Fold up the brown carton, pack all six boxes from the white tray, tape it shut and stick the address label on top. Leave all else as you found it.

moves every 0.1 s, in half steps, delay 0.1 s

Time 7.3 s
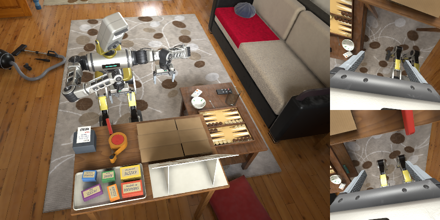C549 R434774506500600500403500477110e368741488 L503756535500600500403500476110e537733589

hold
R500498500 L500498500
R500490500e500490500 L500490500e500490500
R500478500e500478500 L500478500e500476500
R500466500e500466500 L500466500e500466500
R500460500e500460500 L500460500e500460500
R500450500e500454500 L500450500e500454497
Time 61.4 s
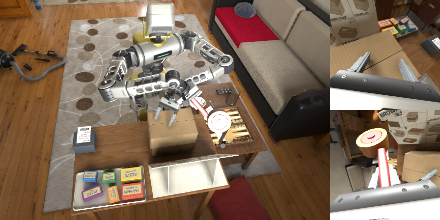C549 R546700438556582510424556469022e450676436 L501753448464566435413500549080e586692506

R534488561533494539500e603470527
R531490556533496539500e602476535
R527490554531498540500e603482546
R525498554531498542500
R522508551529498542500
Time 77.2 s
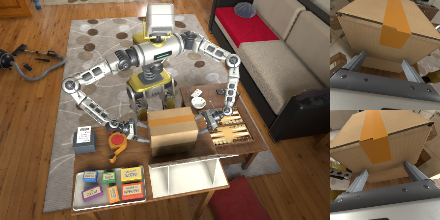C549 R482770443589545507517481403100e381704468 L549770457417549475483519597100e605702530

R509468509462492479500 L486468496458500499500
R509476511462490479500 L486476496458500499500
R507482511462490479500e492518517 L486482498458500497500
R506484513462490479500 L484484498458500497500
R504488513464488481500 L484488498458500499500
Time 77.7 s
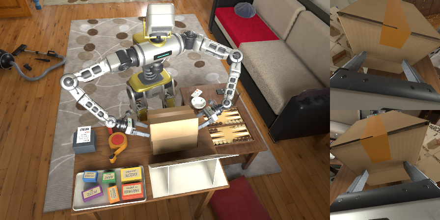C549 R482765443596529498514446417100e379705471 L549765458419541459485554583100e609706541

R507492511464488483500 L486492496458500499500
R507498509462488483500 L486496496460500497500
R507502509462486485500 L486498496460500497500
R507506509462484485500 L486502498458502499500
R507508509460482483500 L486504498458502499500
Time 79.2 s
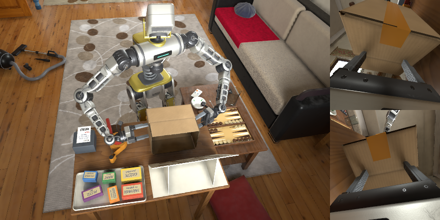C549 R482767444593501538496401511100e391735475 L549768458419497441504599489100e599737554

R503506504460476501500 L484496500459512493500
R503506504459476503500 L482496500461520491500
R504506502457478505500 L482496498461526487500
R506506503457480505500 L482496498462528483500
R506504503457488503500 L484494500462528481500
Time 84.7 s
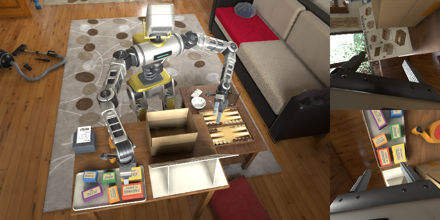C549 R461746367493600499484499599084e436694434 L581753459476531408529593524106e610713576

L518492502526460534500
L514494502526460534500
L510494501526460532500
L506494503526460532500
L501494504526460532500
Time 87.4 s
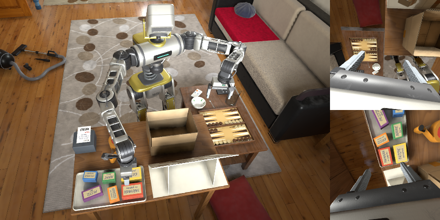C549 R461746367493600499484500599084e436695434 L579727476500600500400500500109e609691539

R500522500e502520500 L500522500e498520498
R500536500e502536500 L500536500e498538498
R500546500e500544500 L500546500e500546500
R500548500e500544500 L500548500e500542502
R498542500e500536498 L500542500e500536502
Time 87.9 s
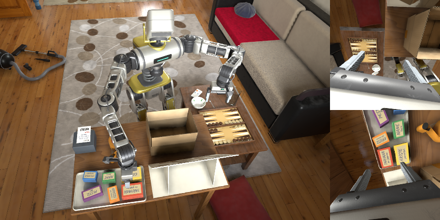C549 R461756367493600499484500599084e436704434 L579737476500600500400500500109e609700539

R498536500e500536500 L498538500e498536500
R500540500e500542500 L500540500e498544498
R500540500e500540500 L500540500e498542500
R500542500e502542500 L500542500e498540500
R500542500e502544500 L500542500e498542500
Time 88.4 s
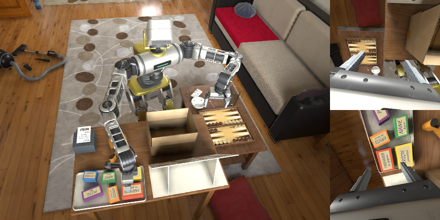C549 R461768367493600499484500599084e436714434 L578749476500600500400500500109e609711539

R500548500e500546500 L500546500e500548500
R500546500e500546500 L500546500e500548500
R500540500e500542500 L500542500e500542500
R500536500e500536500 L500536500e500536500
R500530500e500532500 L500528500e498532498
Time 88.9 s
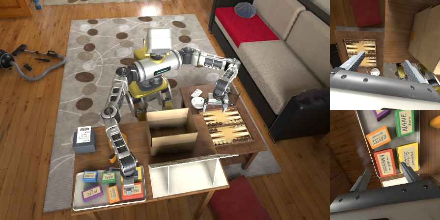C549 R461779367493600499484500599084e436726434 L579760476500600500400500500109e609723539

R500518500e502526500 L500518500e498526498
hold
hold
hold
hold
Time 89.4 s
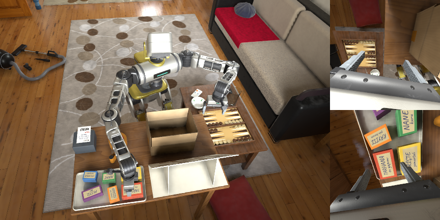C549 R461781367493600499484500599084e436729434 L578762476500600500400500500109e609726538

hold
R502534500
R504566502500500502500
R502576502
R500564500
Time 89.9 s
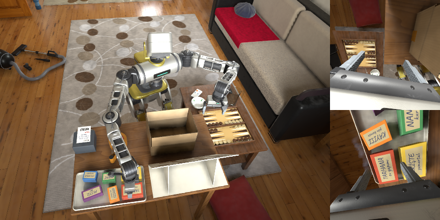C549 R462793367492600499484500599084e437734434 L579762476500600500400500500109e609726538

R500544500
R502528500500500500495
R500514500
R500506500500500500495
hold
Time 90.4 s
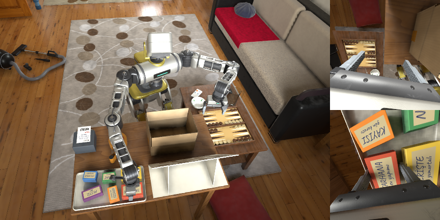C549 R462799367492600499484500599074e438737434 L579762476500600500400500500109e609726538

R500500500500500500495
hold
R500500500500500500495
hold
R500494500
R500456502500498498500
R497416508
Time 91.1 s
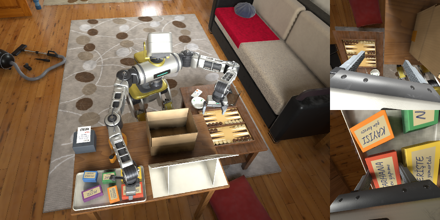C549 R462793368493600499483500599070e437736434 L579762476500600500400500500109e609726538

R492398531503496494500
R489404557506492489500
R494410576506490485500
R505412585508490483500
R520416591510492481500
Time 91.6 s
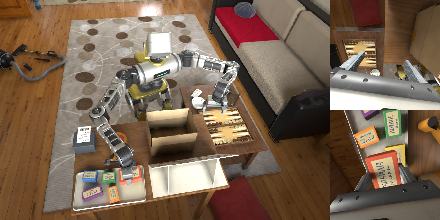C549 R461770383503600502477499597070e416728438 L578762476500600500400500500109e609726538

R534422595510494481500
R546430597510496483500
R554436598510498485500
R560444597507500489500
R564450597507502493500
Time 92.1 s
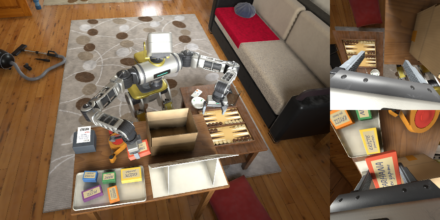C549 R474751411517598510474495596070e409725442 L578762476500600500400500500109e609726538

R568460600504502499500e515484494
R570466600502504502500e528474489
R568474602497506510500
R564482601494506517500e559460481
R556492596488506527500e570432487
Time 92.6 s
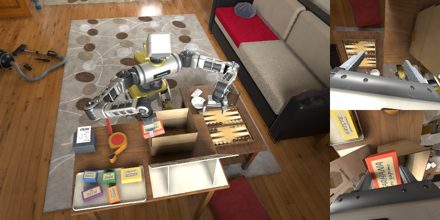C549 R491744437508600506478496598070e418718438 L578762476500600500400500500109e609727538

R547498587486508530500e577414498
R530500562489506523500e560434504
R514498532494502511500e529462506
R503498510499500504500
hold
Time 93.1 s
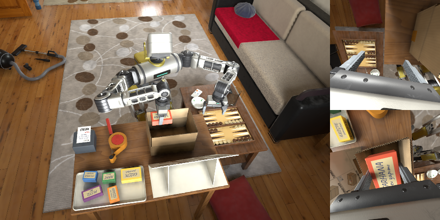C549 R497744449493600498482500598070e431704439 L578762476500600500400500500109e609727538

hold
R500544498
R501590496
R498610498
R500606500
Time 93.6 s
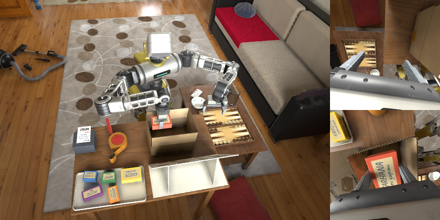C549 R497760448493600499482500598070e430711437 L579762476500600500400500500109e609727538

R500604502e499542492
R500606500e501542492
R500604500e503546492
R500600500e505544495
R500584500e506536497
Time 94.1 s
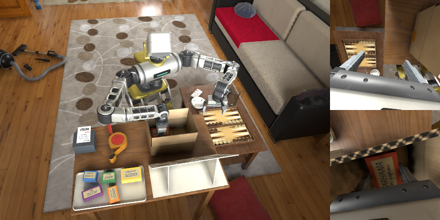C549 R497788448493600499482500598070e431723435 L579762476500600500400500500109e609727538

R500562500
R500536500
R500516500
R500504500
hold
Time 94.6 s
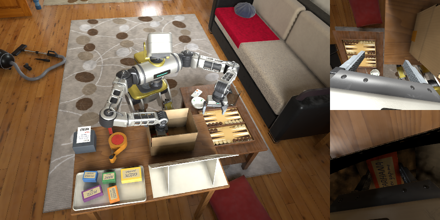C549 R497798448493600499482500598070e432728434 L579762476500600500400500500109e609727538

hold
R500500500500500500514
R500500500500500500510
hold
hold
R500470500
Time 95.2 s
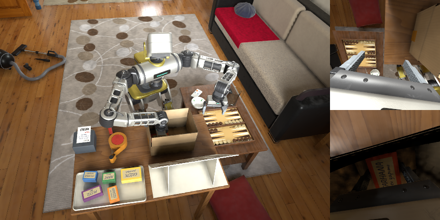C549 R497797448493600499482500598080e432728434 L579762476500600500400500500109e609727538

R500416500
R500376500
R500364500
R500364500e496434512
R500364500
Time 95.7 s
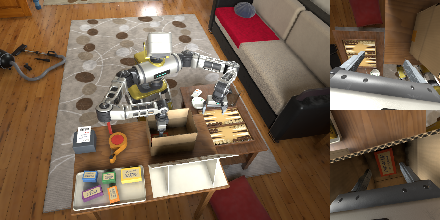C549 R497768448493600498482500598080e430714436 L579762476500600500400500500109e609727538

R486384482502500498500
R462418451503498490500
R440460422504498484503
R429496406504498484500
R430526400502500486500
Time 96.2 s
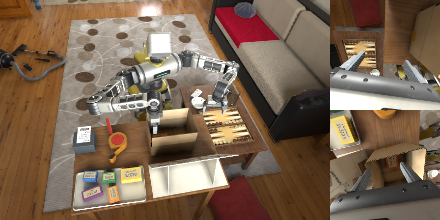C549 R484750431504600501480499598083e415713441 L578762476500600500400500500109e609727538

R434544399502500486500
R438556403502500488500e447534523
R439566407499502490500e461526519
R441574410499502490500
R443578414502502488500
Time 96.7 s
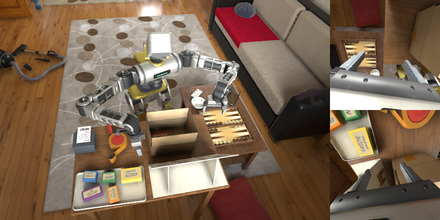C549 R467767405515599503481500598083e402722446 L579762476500600500400500500109e609727538

R448576417502504486500
R456570420502504484500
R466554435502502486500
R481530461501502490500
R494512483
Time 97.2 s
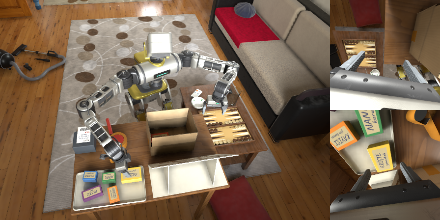C549 R458781390526596505483499599083e402728446 L578762476500600500400500500109e609727538

hold
hold
hold
hold
R504530501
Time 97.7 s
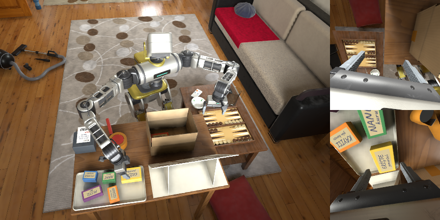C549 R458781389527596505484500599083e402728446 L579762476500600500400500500109e609727538

R504562501
R502572500
R502562500
R502544500
R500526500498500500495
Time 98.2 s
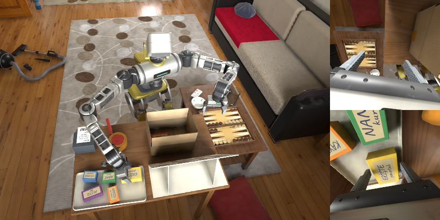C549 R458797389527596505484499599083e403732445 L579762476500600500400500500109e609727538

R500512500
R500506500500500500495
hold
R500500500500500500495
hold
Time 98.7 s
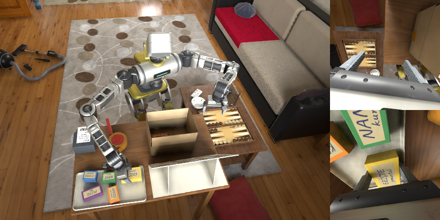C549 R458799389527596504484500599070e403733445 L579762476500600500400500500109e609727538

R500500500500500500495
hold
R500492502500500500495
R500452502
R503408504500500498500e489470505
R516384520e487464508 Le500498502
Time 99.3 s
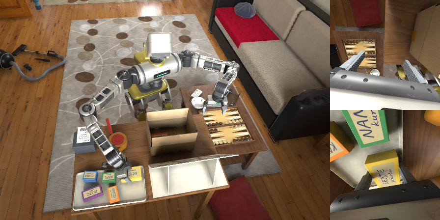C549 R458792389527596504484500599069e402730446 L578762476500600500400500500109e609726538

R526382536500498498500e489466509
R539384545501498496500
R550388549
R562396552
R571406558502500498500
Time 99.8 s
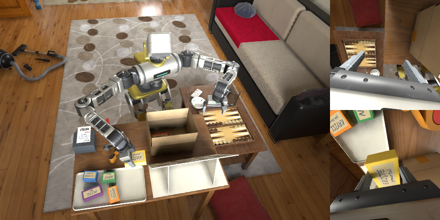C549 R468761400529596504483501599069e402722446 L578762476500600500400500500109e609726538

R583422563
R590438570500500498500
R595456577500502498500e545468482
R596470583e549468482
R596486587502500500500e557472481
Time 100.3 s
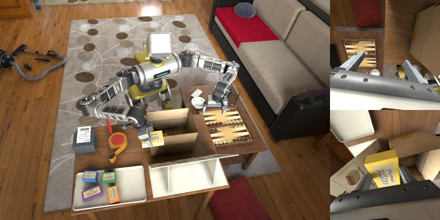C549 R491744419530595504484501599069e413714441 L579762476500600500400500500109e609726538

R595496589
R593502593500498502500
R589504594
R581504589500498502500
R572500580500498502500e577472498
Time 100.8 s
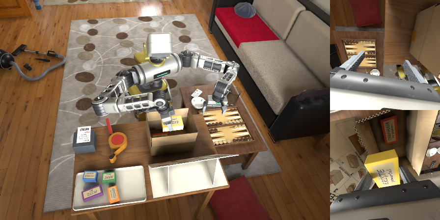C549 R516744444528596505483500599069e433708437 L579762476500600500400500500109e609726538

R547500555
R523500527
R507500509
hold
hold
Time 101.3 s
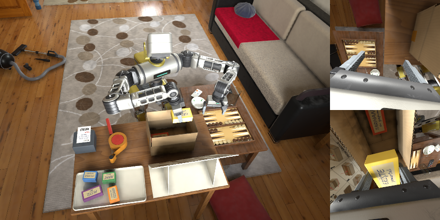C549 R525744454527596505482500598069e441705437 L579762476500600500400500500109e609726538

hold
hold
hold
R500544498500498500500
R500590498
R500610500
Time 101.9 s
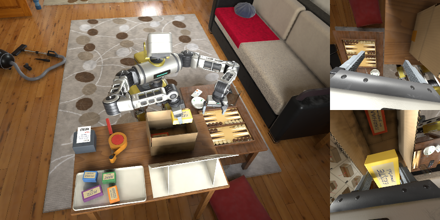C549 R525753454527596505481500598069e441709436 L579762476500600500400500500109e609726539

R500606500
R500606500e499542492
R498606500
R498604500
R500600502
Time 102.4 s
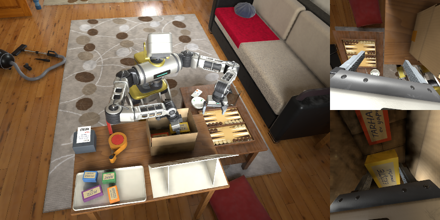C549 R525785454527596505481500598069e441722434 L579762476500600500400500500109e609727538

R500584502
R500562500
R500536500
R500518500
hold
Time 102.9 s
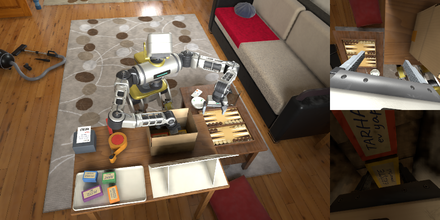C549 R525798454527596505481500598069e442730433 L579762476500600500400500500109e609727538

hold
hold
R500500500500500500514
R500500500500500500510
hold
hold
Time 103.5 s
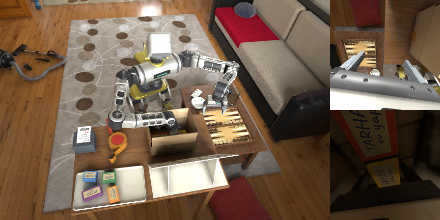C549 R525798454527596505481500598079e442730433 L579762476500600500400500500109e609727538

R500470500
R500416500e492454501
R500376498e493430505
R500364500e493432507
R500366500e495440509
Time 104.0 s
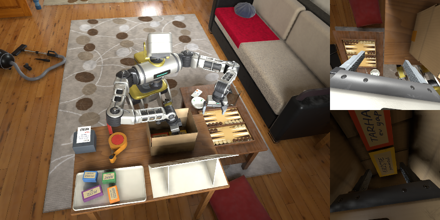C549 R525779453527596505482500598079e440718434 L579762476500600500400500500109e609727538

R500366500
R483384488500500502497
R452414464
R423450440502500502500
R407480427
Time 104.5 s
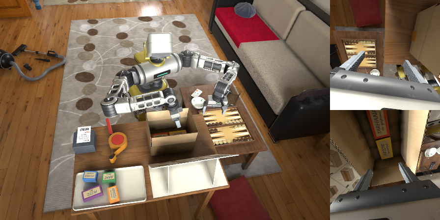C549 R519749448527596505481500598076e431709437 L579762476500600500400500500109e609726539

R399498420500498502495
R397508420499498504500e414520523
R397516422499500504497
R397522422
R397528422502502502500
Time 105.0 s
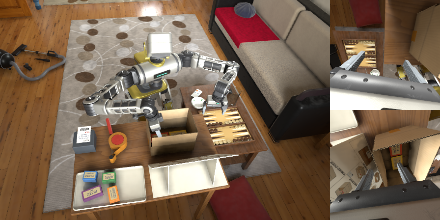C549 R488750425525597505481500598068e408716443 L579762476500600500400500500109e609726539

R401534425
R403540427500500502496
R403546427
R402552429498502504500
R404556431
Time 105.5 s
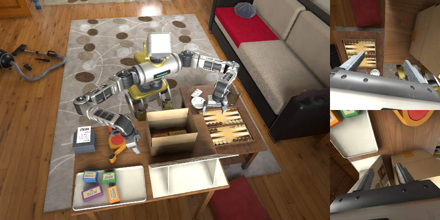C549 R462762405524597506482499598064e397723450 L579762476500600500400500500109e609726539

R406558433
R406560433498502502500e491506509
R407560438498504504500
R415556443498502504500
R433544457498502504500
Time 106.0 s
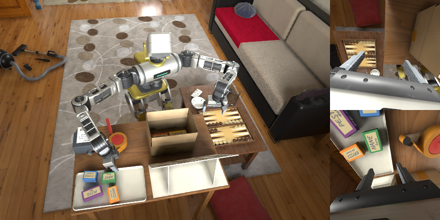C549 R439776390522597505483499599064e395726451 L579762476500600500400500500109e609726539

R463526475
R485510488498500502500
hold
hold
hold
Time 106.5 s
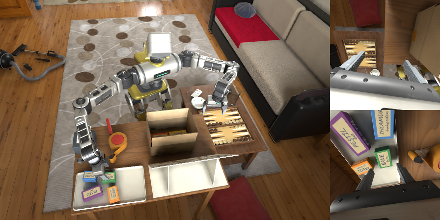C549 R431781385521598504484500599064e395727451 L579762476500600500400500500109e609726539

hold
R502530500
R504562501
R502572502
R502562500
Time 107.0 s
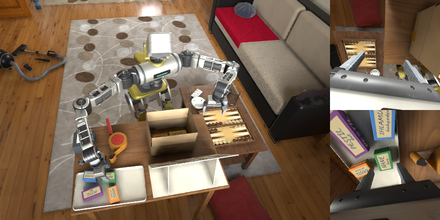C549 R432791385520598503484500599064e396729450 L579762476500600500400500500109e609726538

R502544500
R500528500500500500497
R498514500
R500506500500500500497
hold
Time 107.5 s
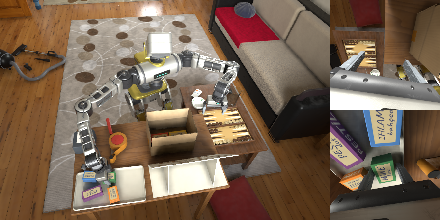C549 R432798385521598504484500599058e397731450 L578762476500600500400500500109e609726538

R500500500500500500497
hold
R500498500500500500497
hold
R500500500500500500497
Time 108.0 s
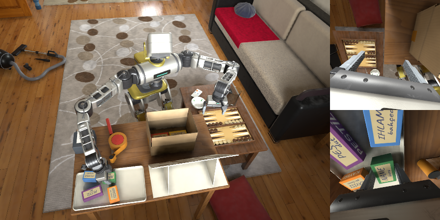C549 R432798385521598504484500599052e397731450 L579762476500600500400500500109e609726538

hold
R500500500500500500497
hold
R500492500
R502454502500502500497
R511414509500508500500
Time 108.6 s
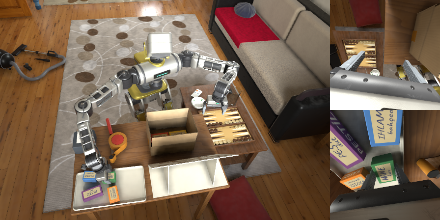C549 R432792385521598503485500599049e396730450 L578762476500600500400500500109e609726538

R534402533500524498500
R556410554501540496500
R568416565502548496500
R574420570504552497500
R577424573504552497500
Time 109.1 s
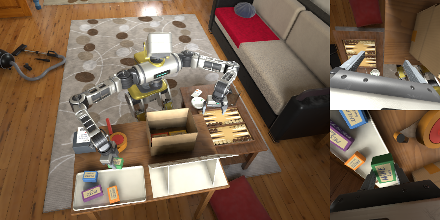C549 R448768401523597495525499597049e389726457 L579762476500600500400500500109e609726538

R579428575504552499500
R581432575504552501500e514480488
R583434575504550501500e527472475
R585440576504550501500e541464467
R589446574504552501500
